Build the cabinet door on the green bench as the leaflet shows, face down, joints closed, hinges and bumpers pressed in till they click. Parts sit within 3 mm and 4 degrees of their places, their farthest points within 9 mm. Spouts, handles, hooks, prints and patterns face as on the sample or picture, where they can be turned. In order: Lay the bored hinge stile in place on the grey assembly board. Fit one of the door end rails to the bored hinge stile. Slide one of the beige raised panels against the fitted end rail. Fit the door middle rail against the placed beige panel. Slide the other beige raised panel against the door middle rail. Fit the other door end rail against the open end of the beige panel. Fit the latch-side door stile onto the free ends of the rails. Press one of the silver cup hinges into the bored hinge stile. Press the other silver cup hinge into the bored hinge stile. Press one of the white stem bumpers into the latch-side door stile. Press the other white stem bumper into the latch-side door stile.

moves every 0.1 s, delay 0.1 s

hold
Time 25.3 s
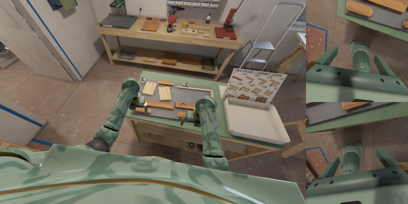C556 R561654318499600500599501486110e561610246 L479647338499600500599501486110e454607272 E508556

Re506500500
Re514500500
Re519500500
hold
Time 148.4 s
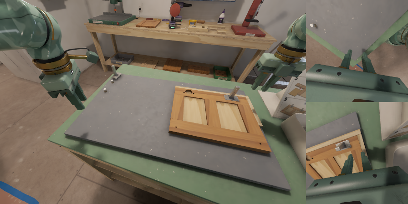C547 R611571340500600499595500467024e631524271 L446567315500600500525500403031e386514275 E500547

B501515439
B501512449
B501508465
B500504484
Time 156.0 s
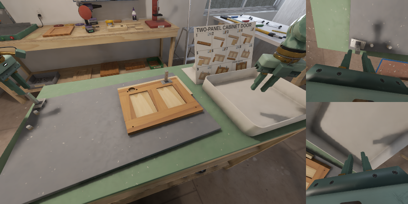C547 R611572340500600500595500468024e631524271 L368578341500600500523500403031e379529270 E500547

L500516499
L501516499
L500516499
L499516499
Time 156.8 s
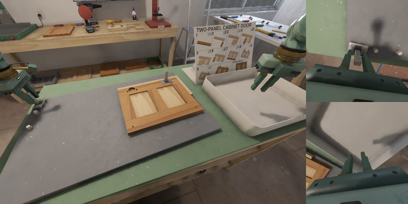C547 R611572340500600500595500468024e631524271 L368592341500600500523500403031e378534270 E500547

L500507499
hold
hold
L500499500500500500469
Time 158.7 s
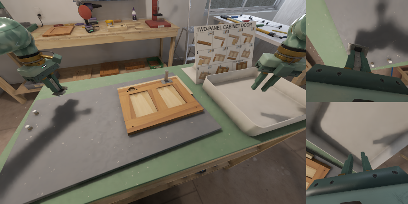C547 R611572340500600500595500468024e631524271 L404580349499600500475500403015e387529281 E500547

L566499514500525500500
L565499514500525500500
L566499514500525499500
L566499514500525499500
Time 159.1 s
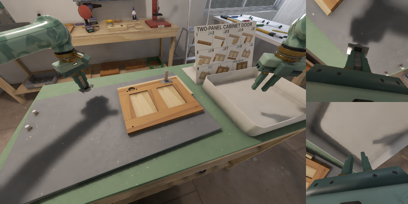C547 R611571340500600500595500468024e631524271 L432580356500600499442499419015e401528293 E500547

L566499514501525500500
L565499514501525500500
L563499514501525500500e553501520
L558499513501523500500
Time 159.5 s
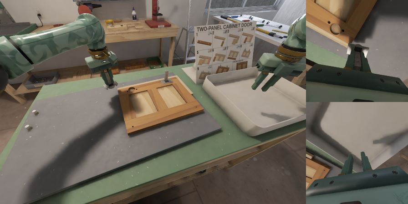C547 R611571340500600500595500468024e631524271 L459580362500600499416499445015e422529303 E500547

L544499509501517500500
L528500506500510499500
L512502503500505499500
L503504501
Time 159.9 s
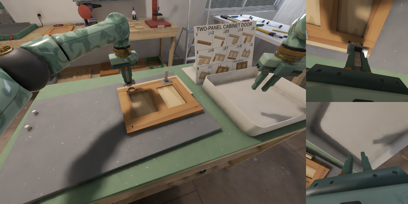C547 R611571340500600500595500468024e631524271 L476580366500600499406500465015e436530306 E500547

L499504500501500500500
L499502500
hold
hold
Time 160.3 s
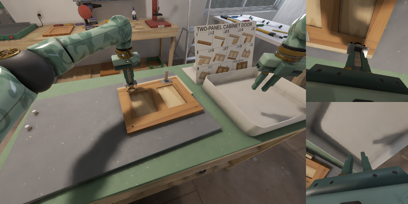C547 R611571340500600500595500468024e631524271 L476582366500600500406500465015e435531306 E500547

hold
L499505500
L499510501
L499514502
L500514502
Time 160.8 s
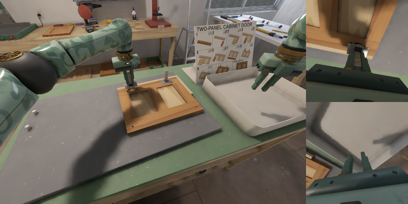C547 R611571340500600500595500468024e631524271 L476585366500600500406500465015e436533306 E500547

L500512500
L500508500
L500504499
hold
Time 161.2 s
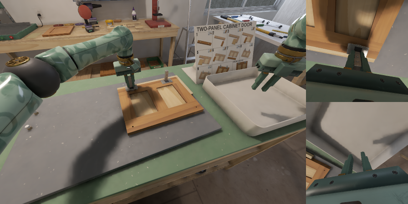C547 R611571340500600500595500468024e631524271 L476589367500600500406500465015e436536306 E500547

hold
hold
L500502500
L500506500
L500509500
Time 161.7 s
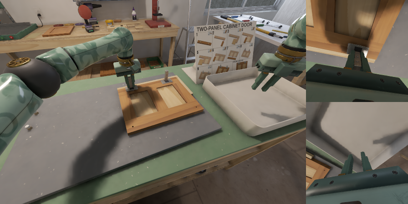C547 R611571340500600500595500468024e631524271 L476591367500600500406500465015e436536306 E500547

L500509500
L500512500
L500515500
L500515500
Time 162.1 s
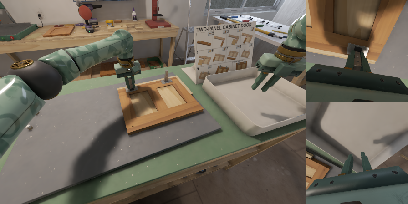C547 R611571340500600500595500468024e631524271 L476592367500600500406500465015e437537307 E500547

hold
L500511500
L500507500
L500503500
L500500500
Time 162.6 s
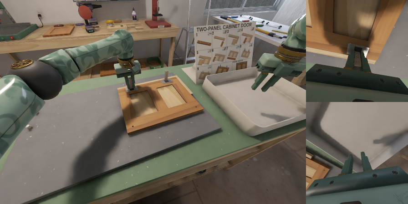C547 R611571340500600500595500468024e631524271 L476591367500600500406500465015e436537307 E500547

L500499500
hold
hold
L500499500500500500510
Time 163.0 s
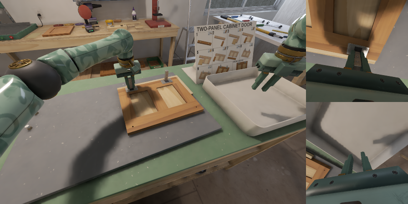C547 R611571340500600500595500468024e631524271 L476591367500600500406500465015e436537306 E500547

L500499499500500500509
hold
L500498499
L500492500
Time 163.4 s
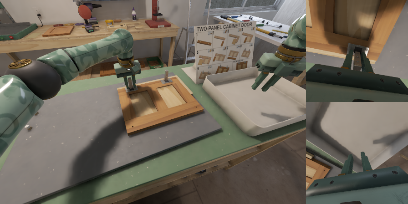C547 R611571340500600500595500468024e631524271 L476591367500600500406500465024e436537306 E500547

L500482500
L499466499e501479499
L495454497e498472498
L481453492e482472495
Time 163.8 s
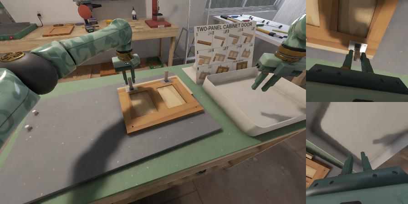C547 R611572340500600500595500468024e631524271 L475579367500600500406500465024e436529306 E500547

L464462486
L450477481
L443491478499500500504
L440499477
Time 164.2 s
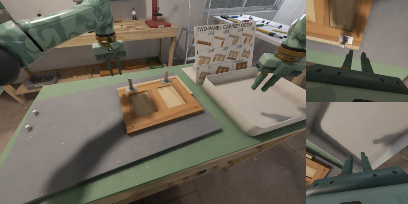C547 R611572340499600500595500468024e631524271 L457568360500600500406500465028e417524301 E500547

L439500477
L439500477
L440501477
L440501476
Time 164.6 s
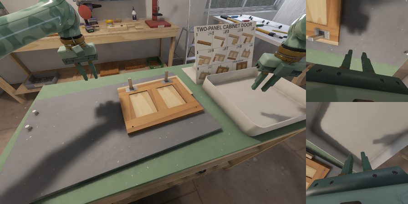C547 R611572340499600500595500468024e631524271 L432568350500600500406500466028e396526289 E500547

L440501476
L440500477500500500500
L440500477
L440500477
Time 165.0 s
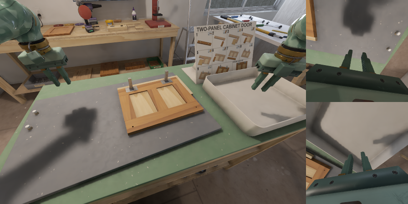C547 R611572340499600500595500468024e631524271 L407568341500600500406500465028e382528275 E500547

L440501477
L441503478
L444508479
L455522483e488508475
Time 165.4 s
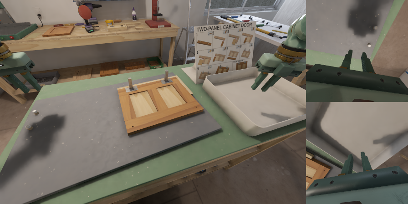C547 R611572340499600500595500468024e631524271 L383570332500600500406500465028e374531262 E500547

L469535488
L485533494
L495524498
L500514500
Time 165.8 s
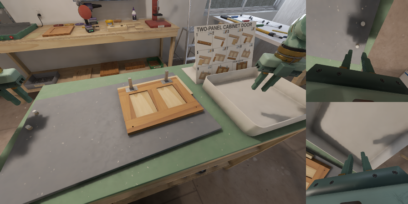C547 R611571340500600500595500468024e631524271 L375582328500600500406500465028e372535257 E500547

L500509500
L500505500
L500503499
hold
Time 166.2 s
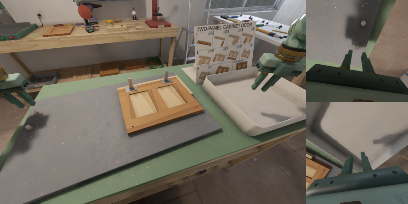C547 R611571340500600500595500468024e631524271 L375585328500600500406500465028e372536256 E500547

hold
hold
L501505498
L501511497
L501516497
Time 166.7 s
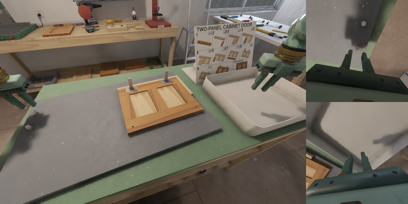C547 R611571340500600500595500468024e631524271 L375587328500600500406500465028e371537256 E500547

L500517498
L500515499
L500511499
L500506499
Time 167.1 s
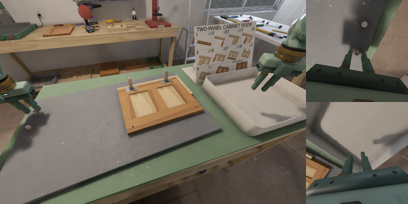C547 R611571340500600500595500468024e631524271 L375594327500600500406500466028e371538255 E500547

hold
hold
L500499500500500500472
hold
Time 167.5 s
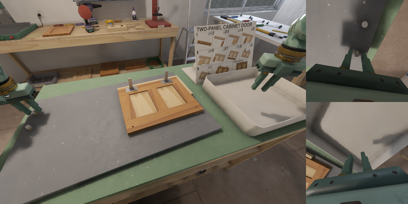C547 R611571340500600500595500468024e631524271 L375594327500600500406500465017e371538255 E500547

hold
hold
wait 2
L501491499
L505482498
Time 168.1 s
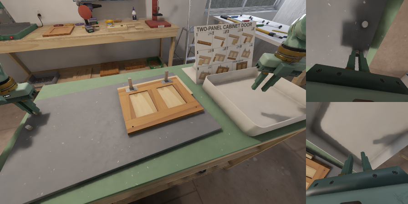C547 R611571340500600500595500468024e631524271 L375593327500600500406500466011e371538255 E500547

L521475495
L540474492
L555483490
L563493488
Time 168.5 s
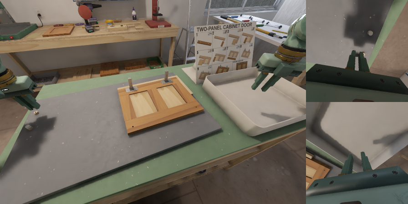C547 R611571340500600500595500468024e631524271 L389584325499600501406500465010e371536255 E500547

L566499487e505495513
L567500487
L568500487
L568500487
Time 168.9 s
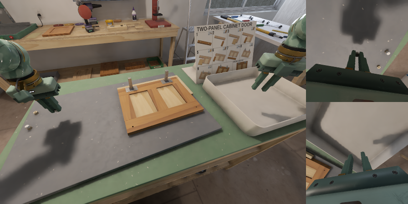C547 R611571340500600500595500468024e631524271 L417583320499600500406499465010e374534262 E500547

L568500487
L567500487
L567500487
L567500487
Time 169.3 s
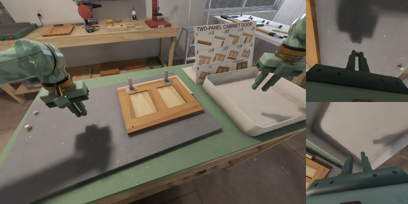C547 R611571340500600500595500468024e631524271 L444584315499600500406500465010e383532277 E500547

L567500487500500500500
L567500487
L565500487
L559500488
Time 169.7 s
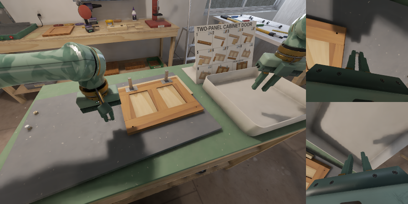C547 R611571340500600500595500468024e631524271 L471584310499600500406499465010e402528293 E500547

L544500491
L529500494
L515503497
L505505499
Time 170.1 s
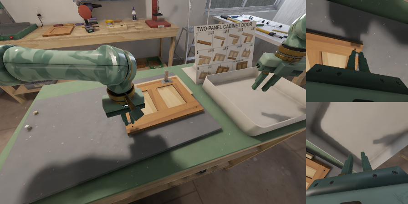C547 R611571340500600500595500468024e631524271 L485584308499600500406499465010e413527300 E500547

L500505500
L499503500
L500501499
hold
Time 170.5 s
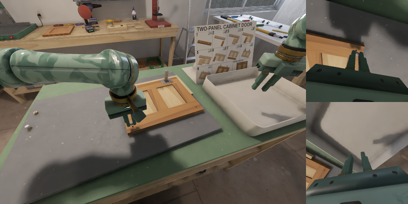C547 R611571340500600500595500468024e631524271 L485586308500600500406500465010e413528300 E500547

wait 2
L500505501
L501510502
L501511502
L500509501
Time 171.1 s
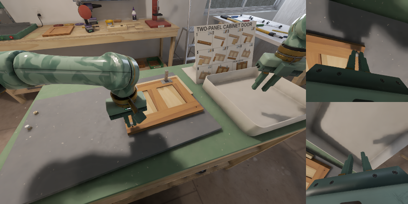C547 R611571340500600500595500468024e631524271 L485589308500600500406500466010e414531300 E500547

L500506500
hold
hold
hold
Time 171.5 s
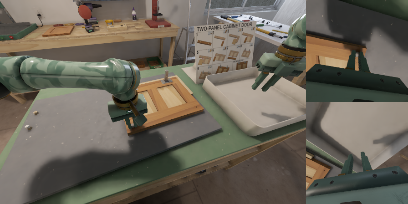C547 R611571340500600500595500468024e631524271 L485591309500600500406500465010e414532300 E500547

L499503499
L499507499
L500509499
L500511499
hold
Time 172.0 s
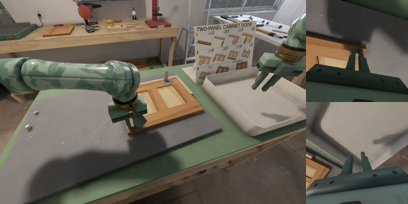C547 R611571340500600500595500468024e631524271 L485592309500600501406500465010e414533301 E500547

hold
L500507499
L500504500
L499501500
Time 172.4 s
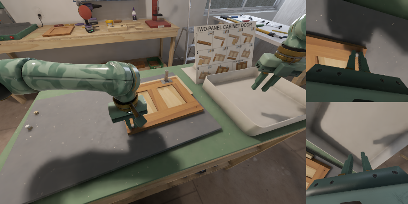C547 R611571340500600500595500468024e631524271 L485592309500600501406500465010e414533301 E500547

L499498500
hold
hold
hold
hold
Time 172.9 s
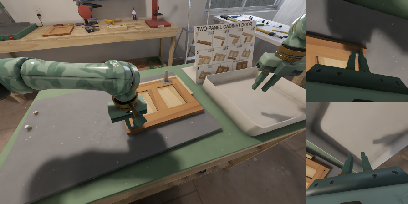C547 R611571340500600500595500468024e631524271 L485592309500600500406500465011e414532300 E500547

L500498500500500500511
L500499500
hold
hold
hold
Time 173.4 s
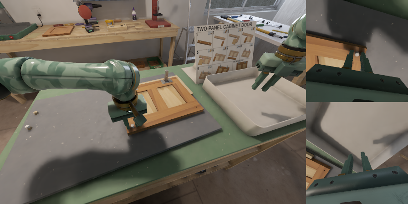C547 R611571340500600500595500468024e631524271 L485591309500600500406500465022e414532300 E500547

hold
L500499499
L499492499
L495485499
L480479500499500499500
L464478500498500499500
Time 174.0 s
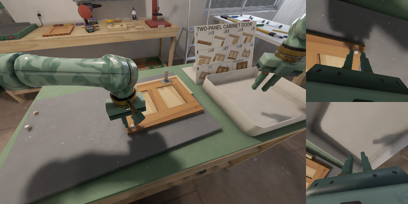C547 R611571340499600500595500468024e631524271 L482586309500600500406500466022e410529298 E500547

L449485500497500499500
L441494500497500499507
L438499500496500499500
L437500500496500499500
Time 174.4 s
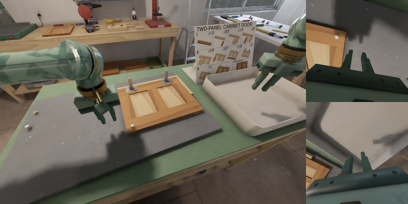C547 R611571340499600500595500468024e631524271 L459582309502600496406501466029e391529285 E500547

L437500500496500499500
L437500500496500500500
L437500500496500500500
L437500500497500499500
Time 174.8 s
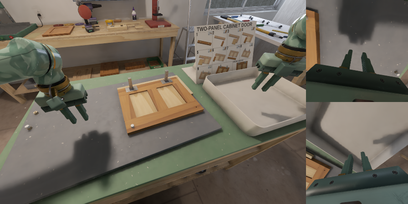C547 R611571340499600500595500468024e631524271 L433582309504599490406500465029e377532267 E500547

L436500500497500499500
L436500500496500500500
L436501500496500500500
L438500500497500499500
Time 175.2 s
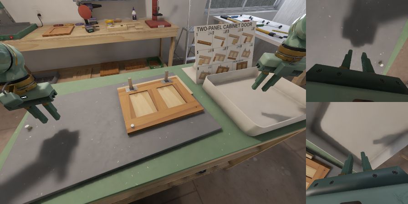C547 R611571340499600500595500468024e631524271 L407582309506599485406500465029e371534253 E500547

L441500500497500499500
L446500500497500500500
L459501500
L474501500499500501500
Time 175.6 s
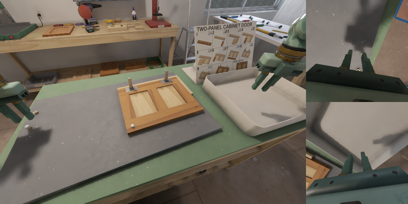C547 R611571340500600500595500468024e631524271 L386582309508598482406501465029e369535248 E500547

L487503500
L496505500
L499505500
L500503500500500500500
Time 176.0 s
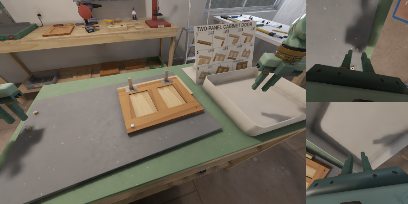C547 R611571340500600500595500468024e631524271 L382584309507598481406500465029e369536248 E500547

hold
hold
hold
L500505499
L500511498
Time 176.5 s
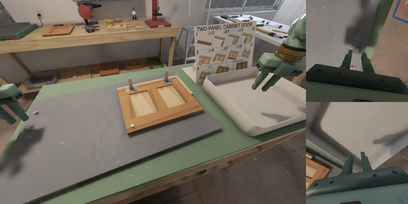C547 R611571340500600500595500468024e631524271 L382585309507598481406500465029e369536248 E500547

L500516498
L499518499e500500500
L499516499
L500512499500501500500
